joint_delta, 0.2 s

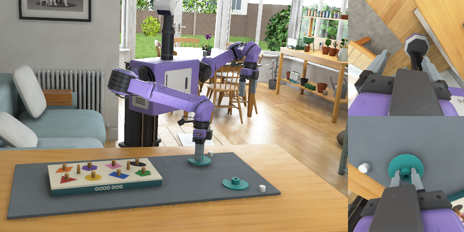R joints 111 56 59 116 -60 -87 54, 451 -224 44, 0 0 -100, 46 -89 0, 29. L joints 168 72 35 131 -23 -116 89, 350 280 228, 0 0 -100, 0 -100 0, 94. Torso joints 804. Base. Camera 1431 -1552 658, -62 74 -26, 75 66 5

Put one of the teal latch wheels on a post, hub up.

R523510496506520484621473 L500500500500501500500500 B500500500
